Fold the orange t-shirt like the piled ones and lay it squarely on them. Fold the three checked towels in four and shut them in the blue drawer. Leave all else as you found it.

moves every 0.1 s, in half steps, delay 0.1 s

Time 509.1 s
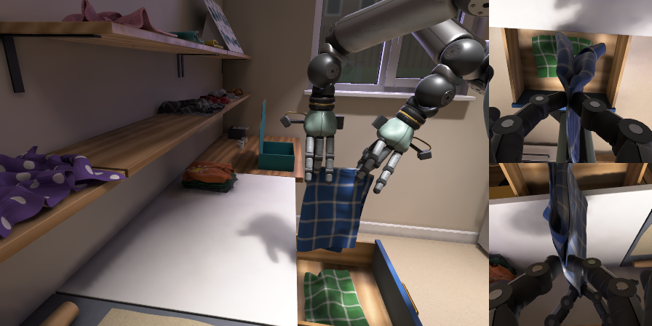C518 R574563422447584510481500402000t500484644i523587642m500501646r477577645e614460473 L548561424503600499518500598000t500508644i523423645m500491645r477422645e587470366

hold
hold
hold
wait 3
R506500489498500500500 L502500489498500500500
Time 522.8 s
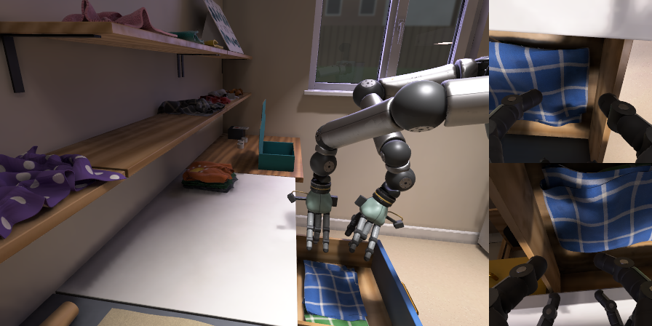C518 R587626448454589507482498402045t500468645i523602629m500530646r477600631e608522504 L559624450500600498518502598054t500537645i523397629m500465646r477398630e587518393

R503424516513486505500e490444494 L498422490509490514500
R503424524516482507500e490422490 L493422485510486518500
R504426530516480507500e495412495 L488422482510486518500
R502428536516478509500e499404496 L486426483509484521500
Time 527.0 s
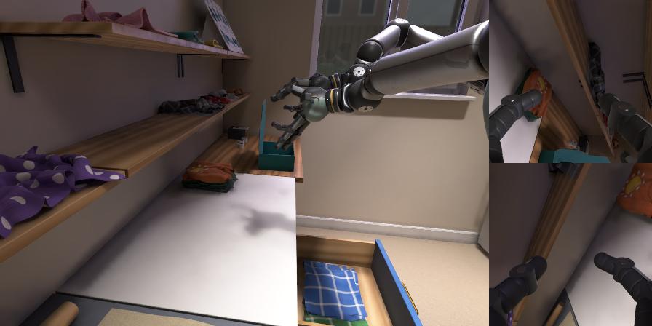C518 R536529498408534518539581544045t500468645i523602629m500530646r477600631e643470543 L523531455417526549497409542054t500537645i523397629m500465646r477398630e584492341

L504498501
hold
R503498497
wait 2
B502498500
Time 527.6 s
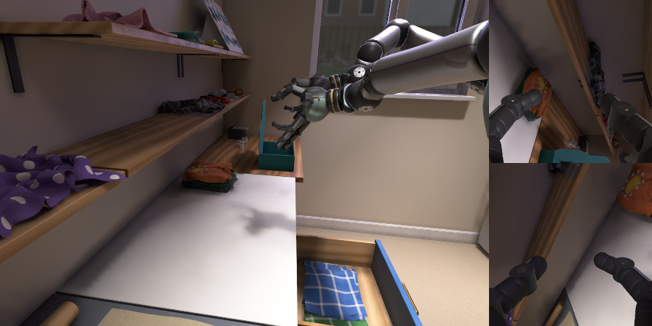C518 R536529498408534518539581544045t500468645i523602629m500530646r477600631e643470543 L523531455417526549497409542054t500537645i523397629m500465646r477398630e584492341

R502498498 B507491500
L500500500 B514482500
B521472499
B527464499
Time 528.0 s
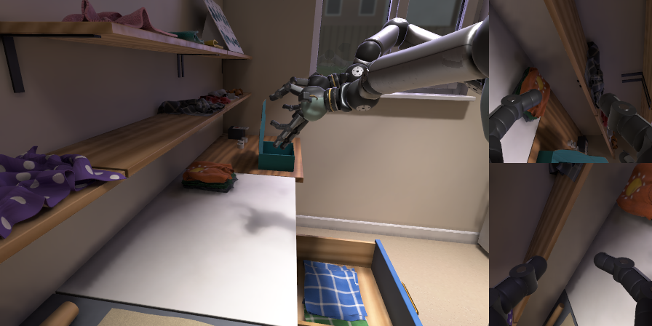C518 R534528501408534518538581544045t500468645i523602629m500530646r477600631e640470548 L522530458417525549497409541054t500537645i523397629m500465646r477398630e582492345

B533457499
B536453499
R504496499500498500500 B538451499
B538450499
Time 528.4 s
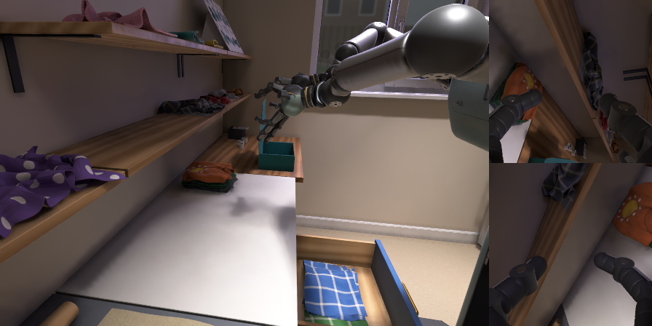C518 R524529523408535518539581544045t500468645i523602629m500530646r477600631e630470568 L511531480417526550497409542054t500537645i523397629m500465646r477398630e571492366

B538451499
B535454499
B531459499
B527465499
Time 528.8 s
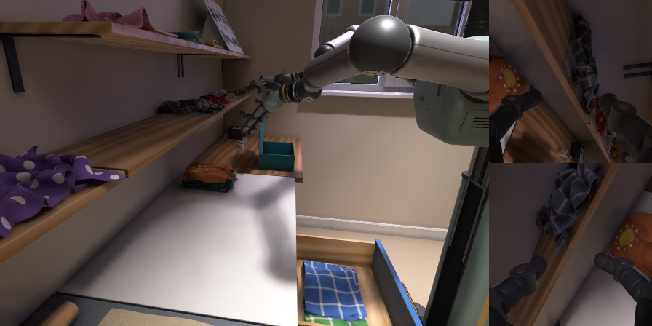C518 R512529548408535517539581544045t500468645i523602629m500530646r477600631e619470593 L499531505417526550497409542054t500537645i523397629m500465646r477398630e559492391

B522472499
B514482500
B507491500
hold
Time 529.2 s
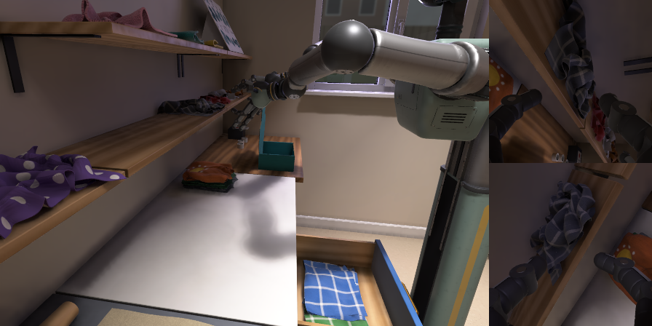C518 R505529563408535518539581544045t500468645i523602629m500530646r477600631e613470607 L492531520417526550497409542054t500537645i523397629m500465646r477398630e552492405

hold
hold
hold
hold
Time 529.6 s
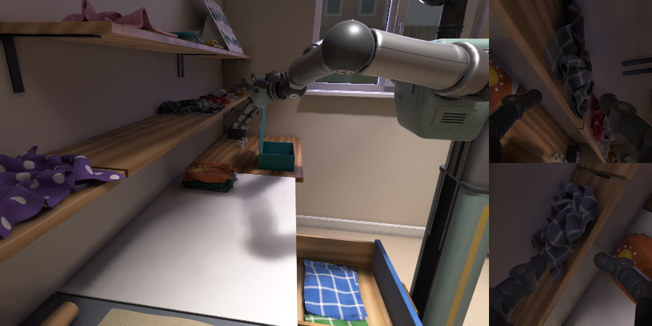C518 R505528562408534518539581544045t500468645i523602629m500530646r477600631e612470608 L492531519417525550497409542054t500537645i523397629m500465646r477398630e551492405

hold
hold
hold
hold
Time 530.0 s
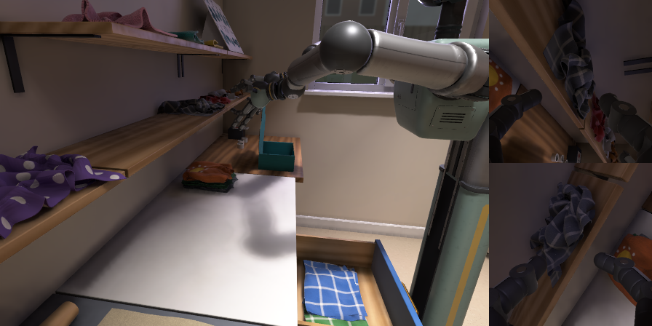C518 R505529563408535518539581544045t500468645i523602629m500530646r477600631e612470608 L492531520417526550497409542054t500537645i523397629m500465646r477398630e551492406

L500506498504498501500
L498518498509494502500
L494528499515490503500
L490534500520488506500
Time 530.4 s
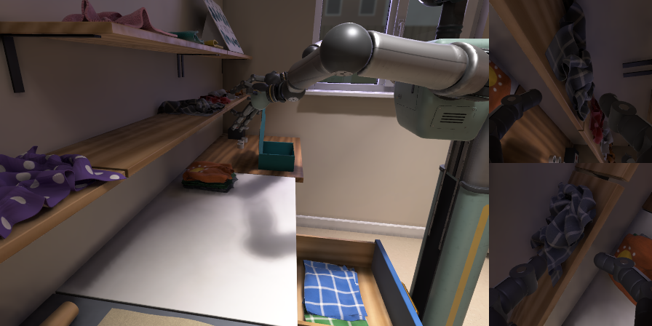C518 R505529563408535518539581544045t500468645i523602629m500530646r477600631e612470608 L491533520416523549497408539054t500537645i523397629m500465646r477398630e551494406

L484538501524486507500
L480540502524486507500
L477538505524486507500
L473534506522486507500
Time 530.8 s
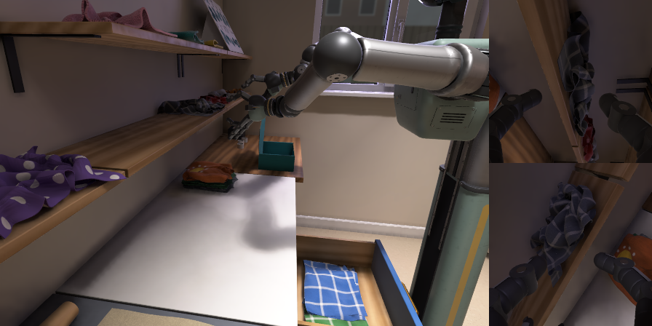C518 R505529563408535518539581544045t500468645i523602629m500530646r477600631e612470608 L487541521411512543498403523054t500537645i523397629m500465646r477398630e549496414

L471528508518490506500
L472524510513492505500
L477518509511494504500
L483512508507496503500
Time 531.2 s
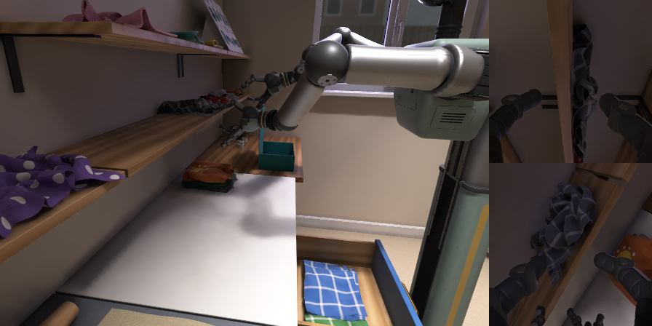C518 R505529563408535518539581544045t500468645i523602629m500530646r477600631e612470608 L480548523407502537502400510054t500537645i523397629m500465646r477398630e548500427

hold
hold
hold
L502498498
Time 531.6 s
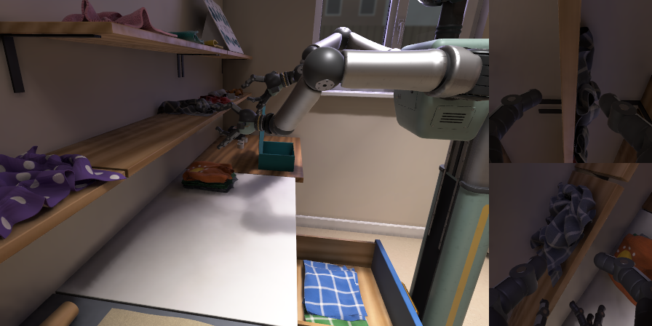C518 R505529563408535518539581544045t500468645i523602629m500530646r477600631e612470608 L478550524406500535503400507054t500537645i523397629m500465646r477398630e548502430

L498498498t500498500m500501500
L481498506t500495500m500505500
L466498514t500491500m500508500
L460500515t500495500m500505500
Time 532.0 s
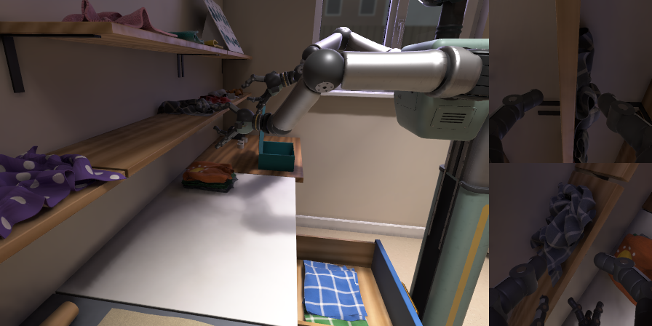C518 R505529563408535518539581544045t500468645i523602629m500530646r477600631e612470608 L474549525406500535503400507049t500535645i523397629m500467646r477398630e548503430

L462498512t500495500m500505500
L468498511t500499500m500501500
L472498510t500491498i500501501m500512497r500501501
L477500509t500498500i500500499m500501500r500500499
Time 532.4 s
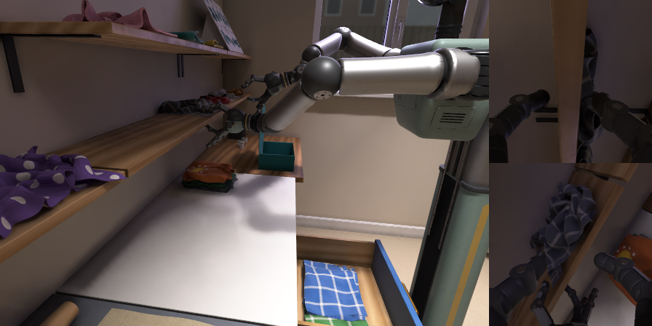C518 R505529563408535518539581544045t500468645i523602629m500530646r477600631e612470608 L466550528406500535502400507039t500530645i523397629m500473646r477398630e548508433

L481500506t500497500m500503500
L482500504t500500501m500498501r500498498
L486504503i500498498m500499501r500498498
L494506501i500498498
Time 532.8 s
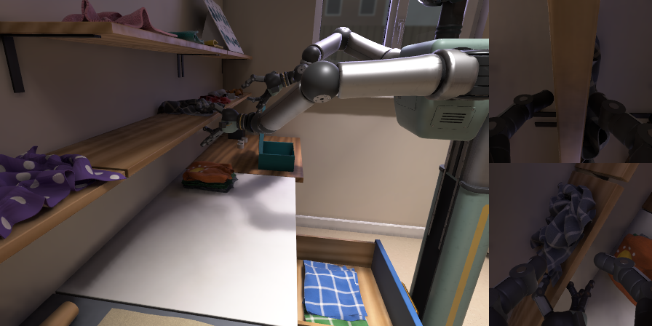C518 R505529563408535518539581544045t500468645i523602629m500530646r477600631e612470608 L461550530406500535502400507032t500526645i523401632m500476646r477400632e549510436

L500506500r500496496
L502506498r500497498
L503506497i500498498
Lt500500499r500497497
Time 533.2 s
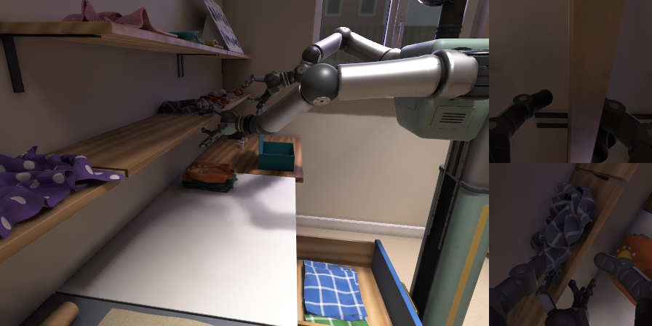C518 R505529563408535518539581544045t500468645i523602629m500530646r477600631e612470608 L460552530406500535502400507034t500527646i523402634m500475647r477400631e549512437

Lr500498498
Lt500498499i500497498
Lt500497499
Lt500496499i500496497
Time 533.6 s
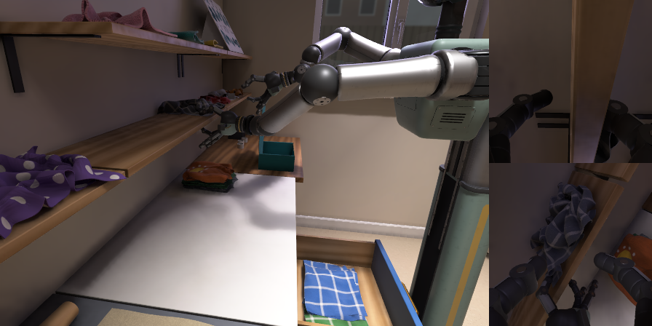C518 R505529563408535518539581544045t500468645i523602629m500530646r477600631e612470608 L460552530406500535502400507036t500529645i523403634m500475647r477398629e549512437

L502500498i500495496
L502502498t500495499
hold
L502504498
